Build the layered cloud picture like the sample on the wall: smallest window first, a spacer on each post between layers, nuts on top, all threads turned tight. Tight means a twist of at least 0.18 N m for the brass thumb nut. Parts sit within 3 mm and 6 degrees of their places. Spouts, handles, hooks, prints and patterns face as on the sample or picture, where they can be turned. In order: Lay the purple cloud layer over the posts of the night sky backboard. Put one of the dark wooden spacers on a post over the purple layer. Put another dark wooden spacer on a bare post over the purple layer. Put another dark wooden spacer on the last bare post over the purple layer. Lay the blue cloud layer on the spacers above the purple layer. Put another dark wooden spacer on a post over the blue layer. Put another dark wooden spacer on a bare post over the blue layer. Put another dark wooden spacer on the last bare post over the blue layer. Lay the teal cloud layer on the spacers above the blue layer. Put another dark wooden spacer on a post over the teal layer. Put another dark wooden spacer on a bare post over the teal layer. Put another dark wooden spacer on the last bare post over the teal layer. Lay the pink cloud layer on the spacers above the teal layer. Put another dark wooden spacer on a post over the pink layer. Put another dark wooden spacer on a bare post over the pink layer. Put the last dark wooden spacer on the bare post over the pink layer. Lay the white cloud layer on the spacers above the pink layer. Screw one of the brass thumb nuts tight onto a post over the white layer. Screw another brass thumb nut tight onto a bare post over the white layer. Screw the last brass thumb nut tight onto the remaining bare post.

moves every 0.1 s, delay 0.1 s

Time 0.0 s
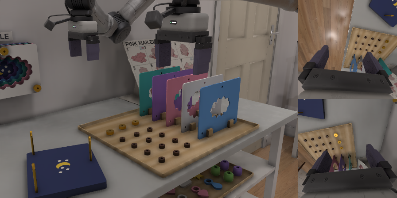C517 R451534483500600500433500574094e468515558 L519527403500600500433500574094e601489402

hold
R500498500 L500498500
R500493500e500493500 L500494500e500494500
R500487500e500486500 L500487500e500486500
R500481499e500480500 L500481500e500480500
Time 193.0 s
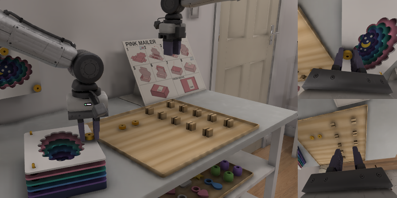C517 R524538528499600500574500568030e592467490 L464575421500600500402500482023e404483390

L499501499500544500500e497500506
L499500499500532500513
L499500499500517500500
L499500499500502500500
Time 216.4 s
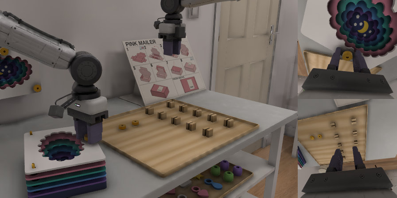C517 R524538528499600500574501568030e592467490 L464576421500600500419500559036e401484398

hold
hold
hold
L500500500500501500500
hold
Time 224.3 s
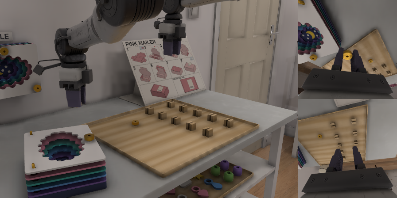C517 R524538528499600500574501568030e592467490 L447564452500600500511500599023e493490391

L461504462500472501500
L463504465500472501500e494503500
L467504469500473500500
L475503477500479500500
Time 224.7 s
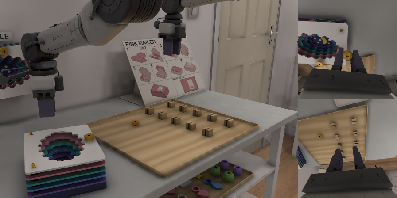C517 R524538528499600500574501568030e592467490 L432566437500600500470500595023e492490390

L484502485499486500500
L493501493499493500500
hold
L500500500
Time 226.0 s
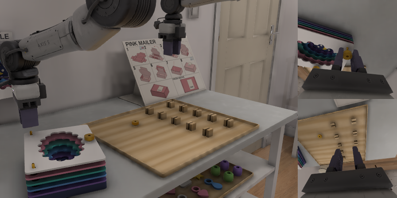C517 R524538528499600500574501568030e592467490 L424570429500600500449500586023e490492392

L500505500
L500505500
L500505500
L500506500
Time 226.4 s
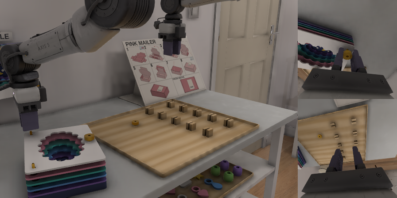C517 R524538528499600500574501568030e592467490 L424572429500600500449500586023e489493393

L500506500
L500505500
L500504500
L500503500
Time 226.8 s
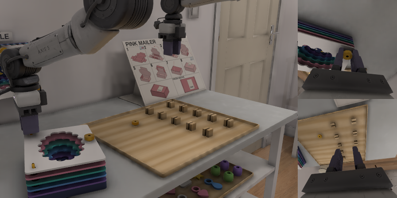C517 R524538528499600500574501568030e592467490 L424574429500600500449500586023e488493393

hold
hold
L500501500500511500500
L500501500500524500500
L500501500500538500500
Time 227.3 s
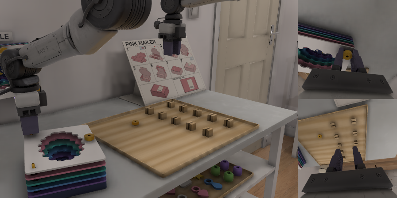C517 R524538528499600500574501568030e592467490 L424574429500600500458500591023e487493392

L500501500500549500500
L500501500500555500500
L500502500500556500500e454492463
L500502500500555500500
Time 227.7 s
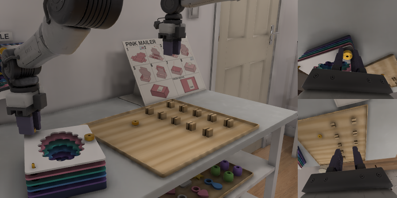C517 R524538528499600500574501568030e592467490 L424574429500600500526500597023e476491378

L500502500500555500500
L500502499500556500500
L500502499500556500500
L500502499500556500500
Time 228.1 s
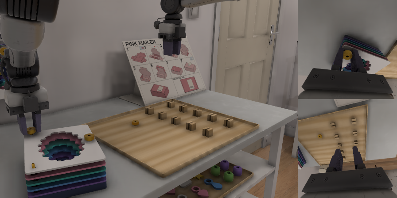C517 R524538528499600500574501568030e592467490 L424574429500600500587500550023e456487367

L500502499500555500500
L500502499500555500500
L500502499500555500500
L499502499500556500500
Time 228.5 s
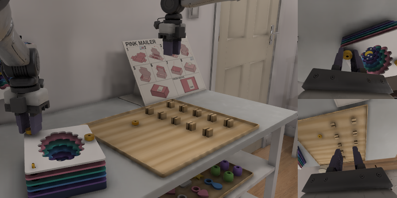C517 R524538528499600500574501568030e592467490 L424574430500600500593500464023e434482363

L499502499500556500500
L499502499500556500500
L499502499500556500500
L499502499500555501500
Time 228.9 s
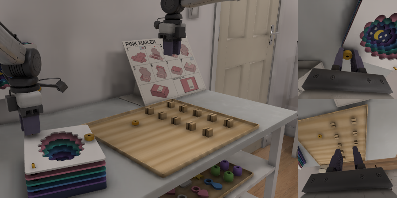C517 R524538528499600500574501568030e592467490 L424574429500600500548500412023e424479364

L499502499500555501500
L499502499500556500500
L499502500500556500500
L499502500500556500500e481495510
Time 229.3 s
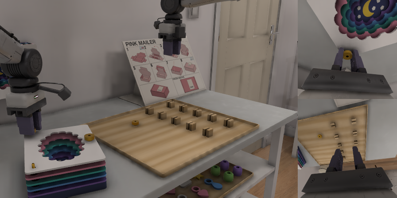C517 R524538528499600500574501568030e592467490 L424574429500600500472500404023e413476367

L499502500500555500500
L499502500500556500500
L499502500500556500500
L499502500500555500500
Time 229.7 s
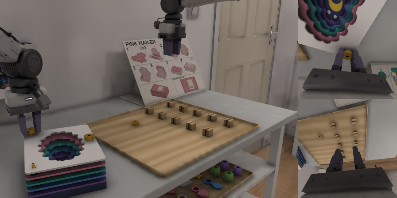C517 R524538528499600500574501568030e592467490 L424574429500600500407500462023e402473373

L499502500500553500500
L500502500501545500500
L500502500500533500513e483495517
L500502500500517500500
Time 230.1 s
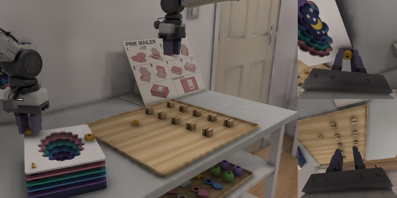C517 R524538528499600500574501568030e592467490 L424574429500600500402500519023e397471377

L500502500500503500500e492498510
L500502500500489500500e496499505
L499500501500477500500
L500500500500463500500
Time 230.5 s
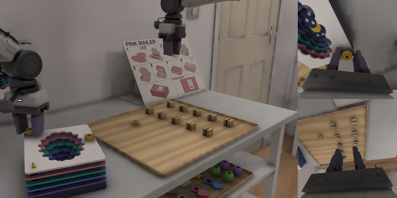C517 R524538528499600500574501568030e592467490 L424575429500600500401500513036e394470381

L501500499500452500500
L500500500500447500500e522507481
L500500500500446500500
L500500499500446500500
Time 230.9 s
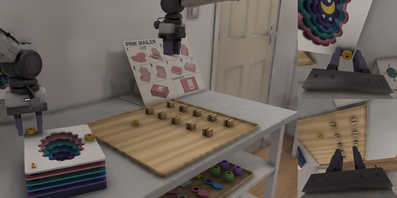C517 R524538528499600500574501568030e592467490 L424575429500600500413500452036e399472376

L500500500500446501500
L500500501500446501500
L501500501500446500500
L500500500500446500500
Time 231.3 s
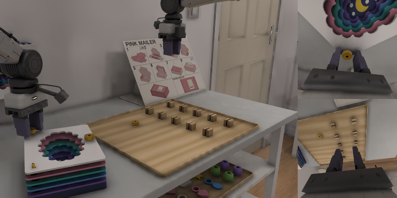C517 R524538528499600500574501568030e592467490 L424575429500600500473500404036e408475370

L500500500500446500500
L500500500500446500500
L500500500500446500500
L500500500500446500500
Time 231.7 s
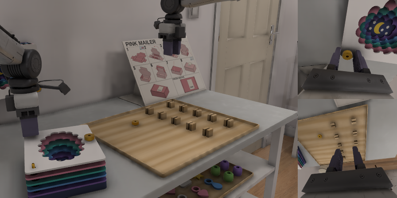C517 R524538528499600500574501568030e592467490 L424575429500600500556500417036e419478365

L500500500500445500500
L501500500500445500500
L500500500500446501500
L500500500500446501500
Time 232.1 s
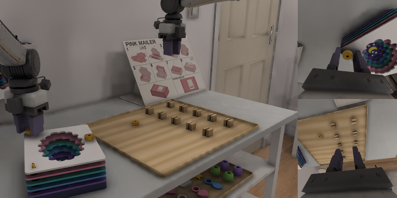C517 R524538528499600500574501568030e592467490 L424575429500600500596500473036e428480363

L500500501500446500500e540511500
L500500500500446500500
L501500500500446500500
L500500500500446500500
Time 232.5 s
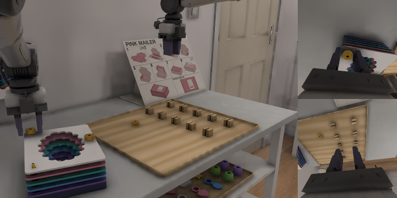C517 R524538528499600500574501568030e592468490 L424575429500600500587500549036e444485363

L500500501500446500500
L500500500500446500500
L500500500500446500500
L500500500499446500500
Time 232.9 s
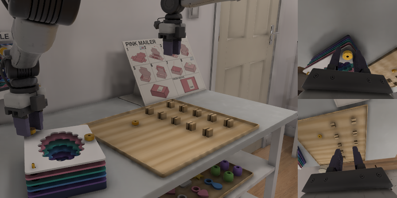C517 R524538528499600500574501568030e592467490 L424575429500600500527499596036e462489369

L500500501499446500500
L500500501500446501500e535506531
L500500500500447501500
L499500499500446500500
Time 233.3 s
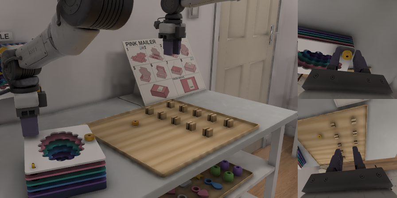C517 R524538528499600500574500568030e592467490 L424575429500600500451500587036e479492382

L501500501500446500500e530504545
L500500501500446500500
L499500500499447500500
L500500501499446500500e513500534
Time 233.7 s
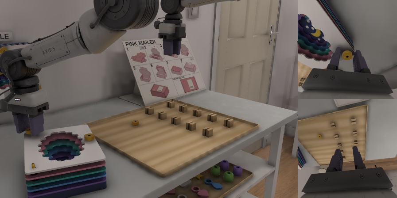C517 R524538528499600500574501568030e592467490 L424575429500600500404500527036e492494399

L501500501500448500500e504500509
L499499499500457501500e500500499
L499500500500469500464e500500501
L500500502500484500500
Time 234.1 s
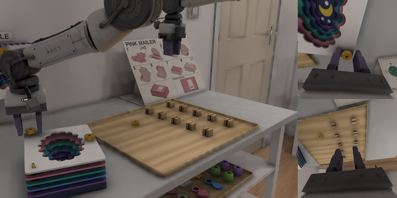C517 R524538528499600500574501568030e592467490 L424574429500600500408500461036e495494408

hold
hold
L499500500500501500500
hold
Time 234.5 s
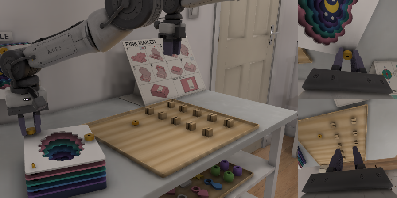C517 R524538528499600500574501568030e592467490 L424575429500600500412500453024e495494408

hold
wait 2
L499500500500511500500
L499500500500524500500e491500475
L499500500500538500500
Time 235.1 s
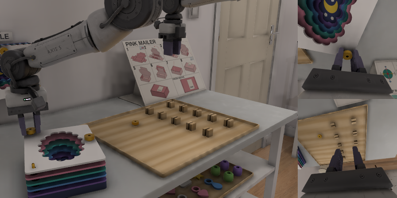C517 R524538528499600500574501568030e592467490 L424575429500600500409500458023e495494407

L499500500500548500500
L499500500500554500500e471497452
L499500500500555500500
L499500500500555500500
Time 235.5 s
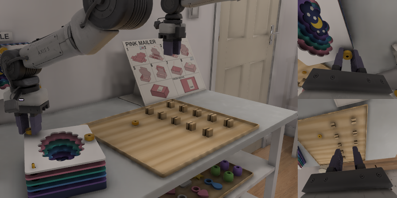C517 R524538528499600500574501568030e592467490 L424575429500600500402500520023e486493390

L499500500500555500500e459493460
L500500500500555500500
L500500500500555500500
L500500500500555500500
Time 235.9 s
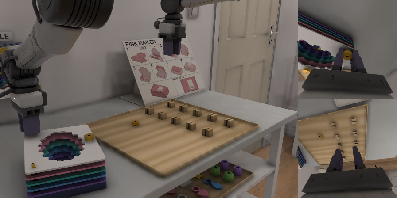C517 R524538528499600500574501568030e592467490 L424575429500600500445500584023e470490374

L500500500500555500500
L500500500500555500500e452488483
L500500500500555500500
L500500500500555500500
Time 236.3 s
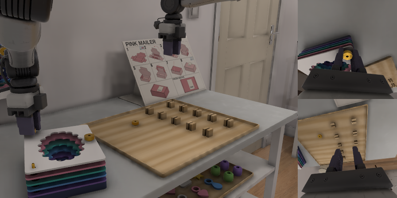C517 R524538528499600500574501568030e592467490 L424575429500600500520500598023e452486365

L500500500500555500500
L500500499500554500500
L500500499500555500500
L500500499500554500500
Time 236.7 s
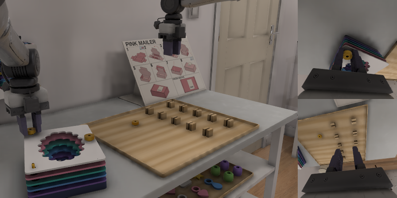C517 R524538528499600500574501568030e592467490 L424575429500600500589500546023e431481363

L500500499500554500500
L500500499500555500500
L500500499500555500500
L499500499500555500500
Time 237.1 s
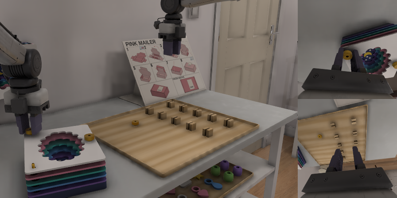C517 R524538528499600500574501568030e592467490 L424575429500600500598500480023e422479365

L499500499500554500500
L499500499500554500500
L499500499500554500500
L499500499500555501500
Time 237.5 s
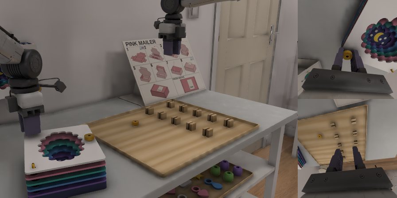C517 R524538528499600500574501568030e592467490 L424575429500600500546500411023e409475369

L499500499500555501500
L499500499500554500500
L499500500500554500500
L499500500500555500500
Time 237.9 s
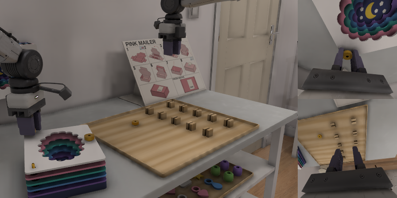C517 R524538528499600500574501568030e592467490 L424575429500600500480500402023e403473373

L499501500500555500500
L499501500500555500500
L499501500500554500500
L499501500500555500500
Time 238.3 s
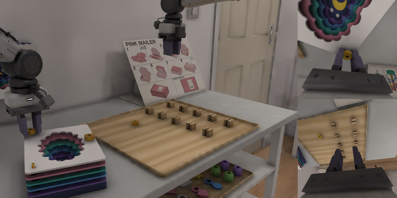C517 R524538528499600500574501568030e592467490 L424575429500600500411500454023e394470381

L500501500500553500500
L500501500500544500500
L500501500500532500513
L500500500500516500500
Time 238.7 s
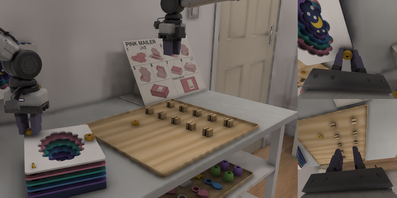C517 R524538528499600500574501568030e592467490 L424575429500600500401500515023e389468387

L500500500500502500500
L500500500500488500500
L500500500500477500500
L500500500500463500500
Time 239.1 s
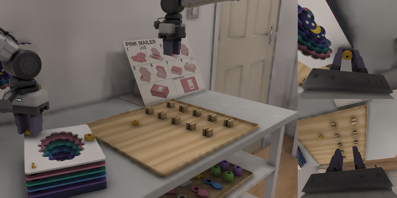C517 R524538528499600500574501568030e592467490 L424575429500600500402500522032e388468388

L500501500500452500500
L500501500500447500500
L500500500500446500500
L500500500500446501500
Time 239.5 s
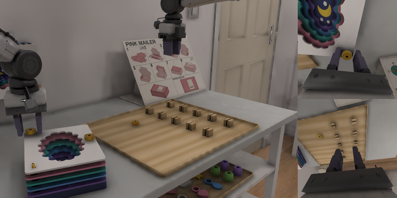C517 R524538528499600500574501568030e592467490 L424575429501600500408500460036e394470381

L500500500500446501500
L501500500500445500500
L500500500500446500500
L500500500500446500500
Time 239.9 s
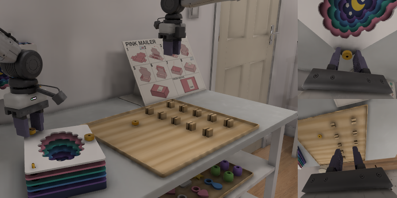C517 R524538528499600500574501568030e592467490 L424575429500600500463500407036e401473374

L500500501500446501500
L500500500500446501500
L500500500500446500500
L500500500500446500500
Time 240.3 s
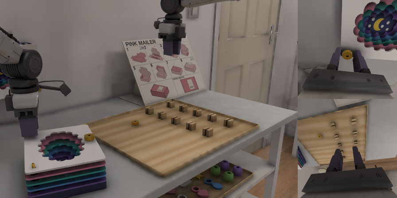C517 R524538528499600500574501568030e592467490 L424575429500600500540500408036e410475369

L500500500500446500500
L501500501500446500500
L500500500500446500500
L500500500500446501500
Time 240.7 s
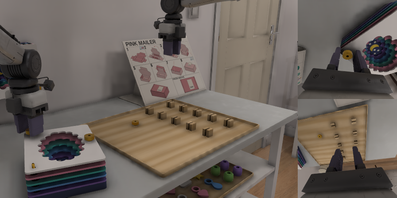C517 R524538528499600500574501568030e592467490 L424575429501600500593499463036e420478365

L500500500500446501500
L501500500500445500500
L500500500500445500500
L500500500500446500500
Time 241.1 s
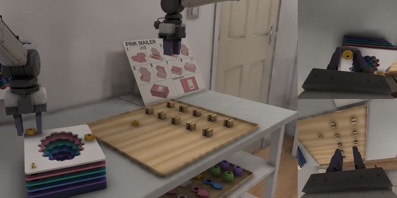C517 R524538528499600500574501568030e592467490 L424575429500600500592500540036e432481363

L500500500500446500500e535509503
L500500500500446500500
L500500500500446501500
L501501501500446501500
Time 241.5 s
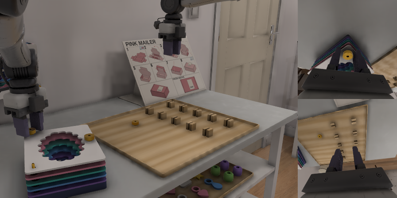C517 R524538528499600500574501568030e592467490 L424575429501600500537500593036e447485364

L501501501500447500500
L500500500500446500500
L500500500500446500500e542509525
L500500500500446500500
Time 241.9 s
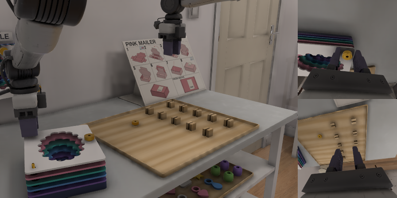C517 R524538528499600500574501568030e592467490 L424575429500600500460500592036e467490372

L499500500499447500500
L500500501499446500500
L500500501500446501500e534505543
L500500501500446501500
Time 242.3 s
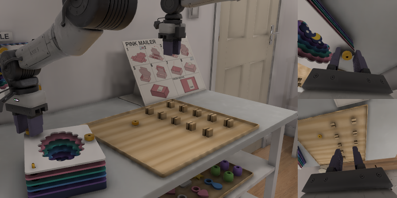C517 R524538528499600500574501568030e592467490 L424575429501600500407501537036e483493386

L499500500500448500500e525502546
L500500501500457500500
L499500501499469500464
L500500500499484500500
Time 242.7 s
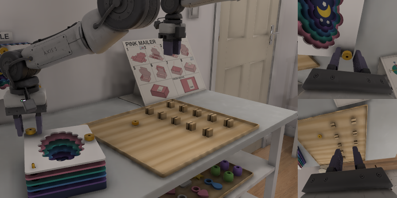C517 R524538528499600500574500568030e592467490 L424575429500600500408501460036e494494407

L500500501500496501500
hold
hold
L499500500
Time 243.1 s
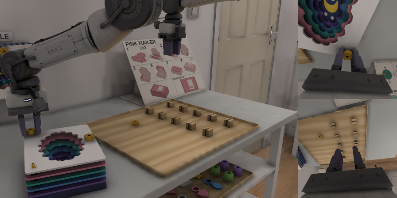C517 R524538528499600500574501568030e592467490 L424575429500600500412500453024e495494409

hold
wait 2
L499500500500511500500e495500486
L499500500500524500500
L499500500500538500500
